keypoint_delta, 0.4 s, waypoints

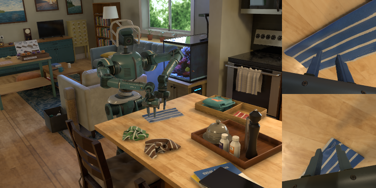R 38 781 1765, 4 99 12, -95 0 32, 32. L 112 783 1893, -8 98 -21, 94 1 -33, 32. Base. Camera 843, -2 33 94, 100 5 0

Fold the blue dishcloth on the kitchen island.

R493506514500496529496501481 L393507490536500532531504483 B500500500
